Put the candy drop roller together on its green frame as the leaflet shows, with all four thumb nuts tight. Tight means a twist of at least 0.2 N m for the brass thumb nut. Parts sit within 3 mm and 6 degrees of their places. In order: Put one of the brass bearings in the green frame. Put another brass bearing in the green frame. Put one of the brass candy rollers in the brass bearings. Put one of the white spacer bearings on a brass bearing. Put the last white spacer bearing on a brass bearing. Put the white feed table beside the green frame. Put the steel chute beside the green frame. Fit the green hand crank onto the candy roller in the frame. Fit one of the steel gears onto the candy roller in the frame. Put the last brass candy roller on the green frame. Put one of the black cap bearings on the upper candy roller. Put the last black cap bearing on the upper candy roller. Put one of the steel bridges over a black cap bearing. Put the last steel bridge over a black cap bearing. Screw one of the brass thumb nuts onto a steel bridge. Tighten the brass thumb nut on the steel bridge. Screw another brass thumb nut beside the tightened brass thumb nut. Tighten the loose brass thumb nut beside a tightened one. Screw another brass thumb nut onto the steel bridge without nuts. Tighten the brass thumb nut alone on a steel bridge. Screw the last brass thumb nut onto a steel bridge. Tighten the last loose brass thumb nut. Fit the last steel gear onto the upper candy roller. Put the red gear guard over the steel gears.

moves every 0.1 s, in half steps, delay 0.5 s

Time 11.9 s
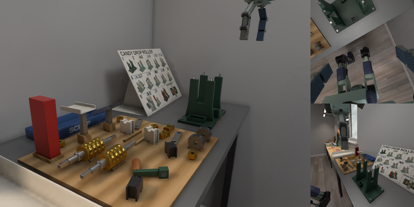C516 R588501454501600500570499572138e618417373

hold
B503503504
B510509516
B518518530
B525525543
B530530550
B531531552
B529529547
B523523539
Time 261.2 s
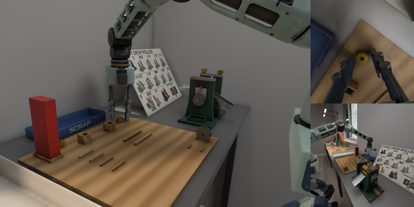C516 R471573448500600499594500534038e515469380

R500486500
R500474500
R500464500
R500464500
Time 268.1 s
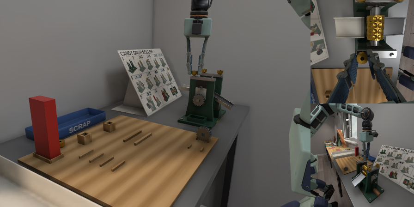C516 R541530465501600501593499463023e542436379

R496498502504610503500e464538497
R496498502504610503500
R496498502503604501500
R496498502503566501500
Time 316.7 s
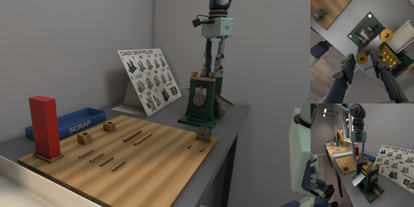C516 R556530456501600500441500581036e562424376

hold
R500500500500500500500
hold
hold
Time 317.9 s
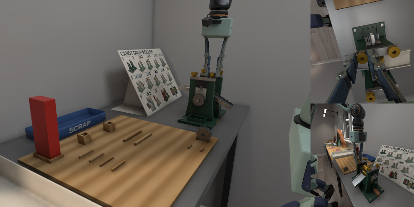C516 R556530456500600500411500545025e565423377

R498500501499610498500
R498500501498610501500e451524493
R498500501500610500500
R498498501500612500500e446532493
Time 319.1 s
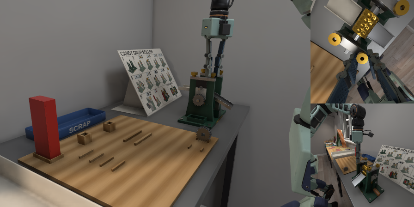C516 R556530456500600500597500526025e539436373

R496498502501610502500
R496498502501612502500e466550509
R496498502501610502500
R496498502500610500500e473550513
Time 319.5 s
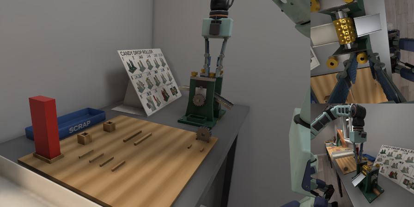C516 R556530456500600500584500446025e529446374

R496498502500612500500
R496498502501604502500e480544513
R496498502501564502500
R496496502501524502500
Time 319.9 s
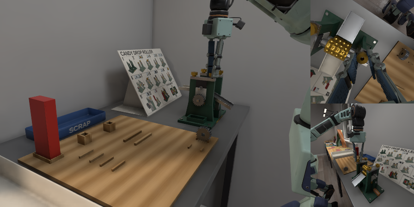C516 R556530456500600500516500401025e521457375

hold
hold
R496496502500498500514
R496498502500498500511
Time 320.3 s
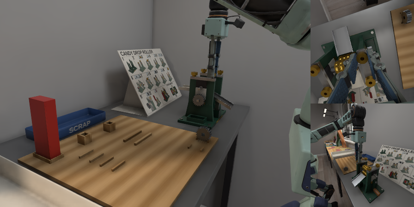C516 R556530456501600500439500420025e515467378

hold
hold
R504500498498492501500
R502500499500454500500
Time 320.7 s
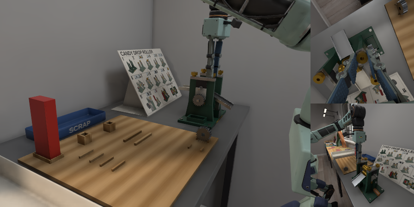C516 R556530456500600500431500428025e515469378

R500500500500412500500e515466490
R500500500500392500500
R502500499502390499500e523456488
R502500499502388499500
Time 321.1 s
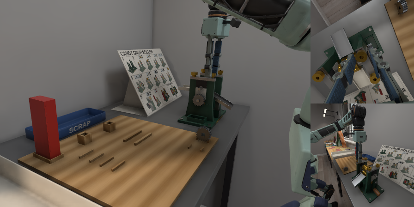C516 R555530456500600500431500427036e515468378

R500500500502388499500
R498500501500388500500e534452491
R500498500500390500500
R500498500502392499500e537454493
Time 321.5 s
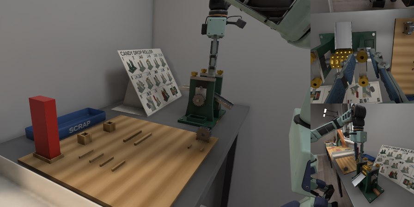C516 R556530456500600499479499402036e518462377

R500498500502390499500
R500500500500390500500
R500500500500390500500e547458499
R502500499502390499500
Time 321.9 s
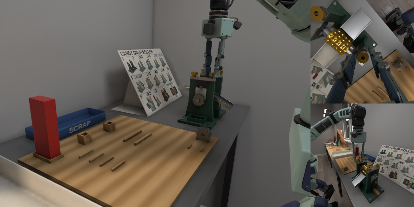C516 R556530456500600500560500420036e525451374

R499500498502388499500e549464498
R500500500500390500500
R501500502500390500500
R502498499502390499500e549470505
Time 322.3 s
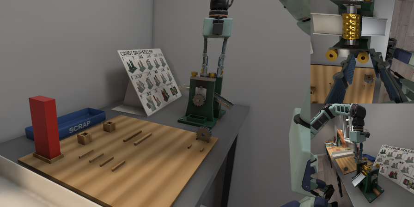C516 R556530456500600500600500490036e534440373

R502498499502390499500
R499500498500390500500
R500500500500390500500e541484507
R500500500500390500500
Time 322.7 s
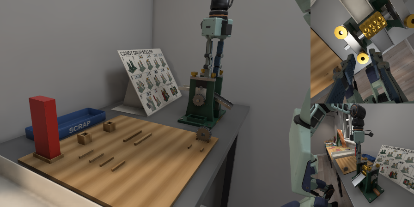C516 R556530456500600500574500567036e545432373

R500502500500390500500
R501500502501390502500e531490506
R500500500501396502500
R499500498500436500500
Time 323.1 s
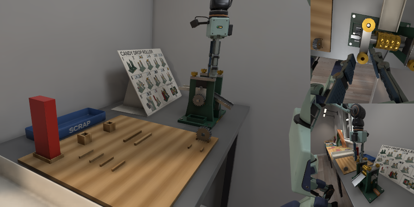C516 R556530456500600500499500600036e556426375

R502500499500478500500
hold
R500500500500500500477
hold
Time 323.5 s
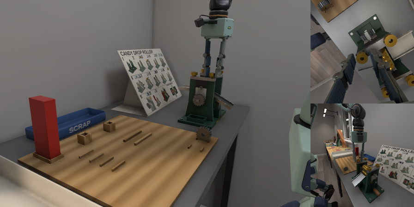C516 R556530456500600500425500567036e563424377

hold
hold
R500502500500508500500
R500502500500546500500
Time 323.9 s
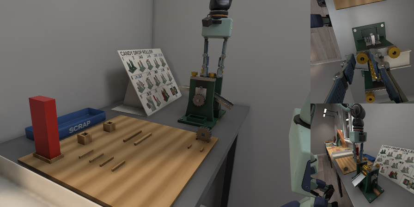C516 R556530456500600499409500542036e566423377

R500502500500588500500e476506493
R500500500500608500500
R500500500499612498500
R500500500499612498500e459516493
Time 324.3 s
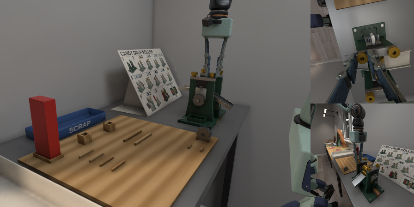C516 R556530456500600499409500542025e566423377

R500500500500612500500
R500500500500610500500e452522492
R500500500499610498500
R498500501499610498500
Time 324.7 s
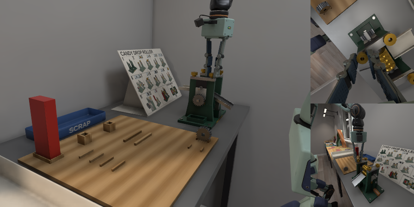C516 R556530456500600500445500583025e562424376

R500500500498610501500e447532495
R498500501500612500500
R498498501500610500500e443540497
R498498501500610500500
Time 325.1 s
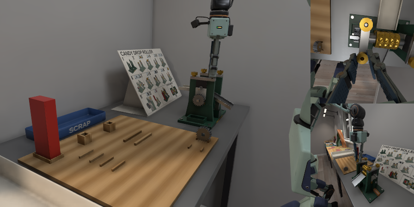C516 R556530456499600500525500597025e553428374

R497498499500610500500
R497498499500610500500e452546504
R497498499498610501500
R497498499498610501500e456550508
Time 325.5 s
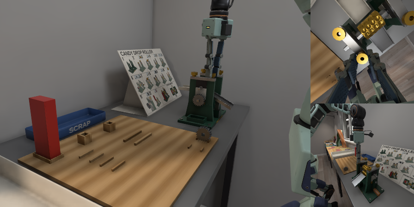C516 R556530456500600500589500546025e542434373

R496498500500610500500
R496498500500610500500e464550509
R496498500501610502500
R496498502501610502500e472548511
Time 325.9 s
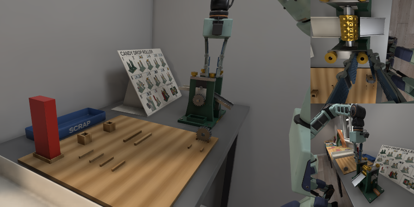C516 R556530456500600500593500464025e531444373

R496498502501610502500
R496498502501610502500e477548512
R496498502501604502500
R495498503500566500500
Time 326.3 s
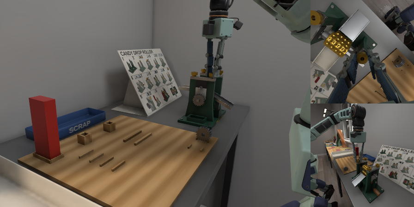C516 R556530456501600500536499407025e522455375

hold
R496498502501502502500
R496498502501500502500
hold
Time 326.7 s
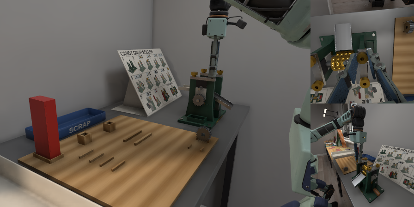C516 R556530456500600500456500410025e516465377

hold
R496498502501498502515
R496498502501498502511
hold
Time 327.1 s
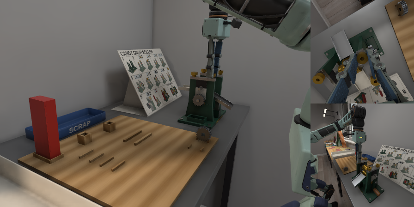C516 R556530456501600499431500427025e515468378

hold
R502500499500492500500
R500500500500454500500e505486497
R500500500500412500500
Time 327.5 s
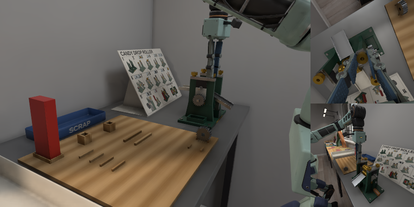C516 R556530456500600500431500428026e515468378

R500500500500392500500e521458488
R502500499502390499500
R501500502502390499500
R500500500502390499500e529452491
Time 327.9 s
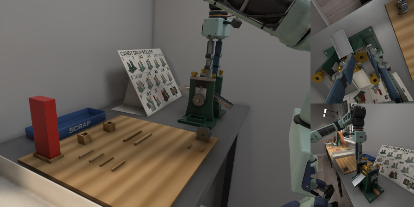C516 R556530456500600500433500426036e515468378

R500498500502388499500
R499500498501390497500e534454491
R500500500499392498500
R500500500500392500500e541456496
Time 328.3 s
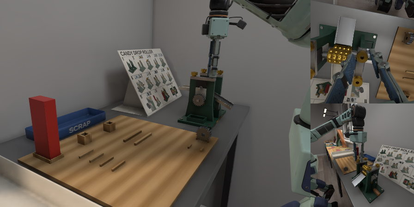C516 R556530456500600500501500400036e519459376

R500498500500390500500
R500498500502388499500e548456496
R501500502502390499500
R502500499500392500500e551462502
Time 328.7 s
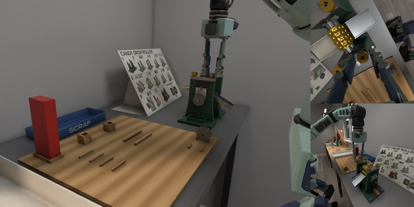C516 R556530456500600500575500434036e526448374

R502500499500390500500
R500500500500390500500e550468504
R500500500500390500500
R500500500500390500500e546474505
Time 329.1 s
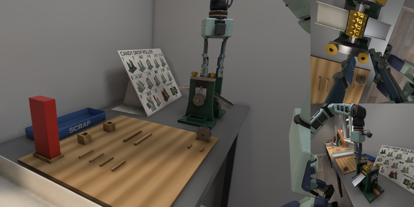C516 R556530456500600500599500512036e536438373

R500498500500390500500
R499500498500390500500e541482505
R500500500501390502500
R502500499501390502500e534486504
